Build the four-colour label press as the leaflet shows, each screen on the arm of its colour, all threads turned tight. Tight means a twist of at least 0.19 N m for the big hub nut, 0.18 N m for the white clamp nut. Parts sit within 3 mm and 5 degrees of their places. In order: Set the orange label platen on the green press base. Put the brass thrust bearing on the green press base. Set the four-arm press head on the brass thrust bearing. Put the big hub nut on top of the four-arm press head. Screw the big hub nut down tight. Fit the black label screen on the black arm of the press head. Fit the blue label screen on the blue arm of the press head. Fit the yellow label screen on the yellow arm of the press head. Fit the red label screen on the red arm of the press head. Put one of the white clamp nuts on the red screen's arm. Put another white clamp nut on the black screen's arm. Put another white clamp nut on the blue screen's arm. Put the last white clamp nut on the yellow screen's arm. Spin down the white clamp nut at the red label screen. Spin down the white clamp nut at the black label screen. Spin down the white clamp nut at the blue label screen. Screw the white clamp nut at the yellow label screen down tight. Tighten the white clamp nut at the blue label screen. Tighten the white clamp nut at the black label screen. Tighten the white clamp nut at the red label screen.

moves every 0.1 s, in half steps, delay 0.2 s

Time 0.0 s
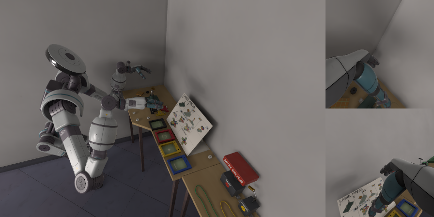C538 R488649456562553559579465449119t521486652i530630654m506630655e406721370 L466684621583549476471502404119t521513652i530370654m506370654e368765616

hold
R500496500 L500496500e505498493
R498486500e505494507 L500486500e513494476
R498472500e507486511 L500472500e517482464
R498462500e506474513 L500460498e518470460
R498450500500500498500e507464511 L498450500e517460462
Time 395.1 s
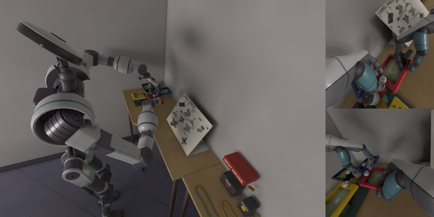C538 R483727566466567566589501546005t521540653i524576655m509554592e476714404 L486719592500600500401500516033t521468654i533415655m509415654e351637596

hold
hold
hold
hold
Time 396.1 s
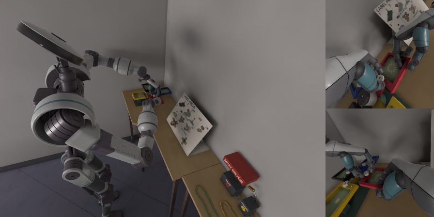C538 R483727566466567566589500546005t521540653i524576655m509554592e476714404 L486722591501600500401501515023t521463654i533420655m509420654e351638596

Li500505500m500505500
Li500501500m500505500
Lt501493498i500503499m500502499
Lt502481495i499508498m500506497
Lt503476492i499511496m499509495
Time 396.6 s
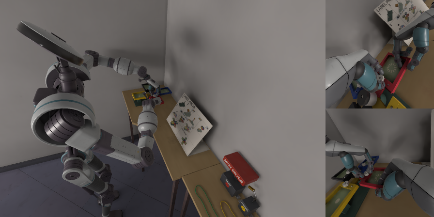C538 R483727566466567566589500546005t521540653i524576655m509554592e476714404 L486722591501600500401501515020t521464654i534424655m509425655e351638596

L499502499t502478493
Lt502478493i498511496m499510496
L499502499500514500500t503477493m500511496
L499502499500536503500t503476492i497511496m500511495
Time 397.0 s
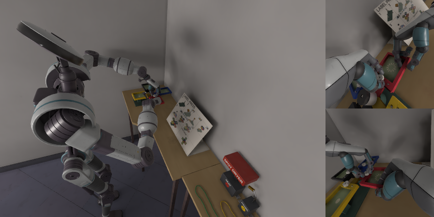C538 R483727566466567566589500546005t521540653i524576655m509554592e476714404 L486722591501600500401501515015t521460653i534426654m508425654e351638596

L499502499499552501500t503474491i497512496m499512495
L500502500500560500500t502471489i497514495m499513494
L500502500500572500500i498515495e546546493
Rt500501500 L500502500499584501500t499471489
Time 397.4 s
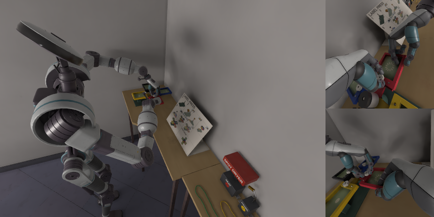C538 R483727566466567566589500546006t521539653i524576655m509554592e475714404 L485722591501600500409501541014t524460653i533425654m508427654e355640596

L499502499499570501500t497471489
Rt500503500 L500502497500536503500
Rt500504500 L500502497500512503500
Lt493472489i497517494
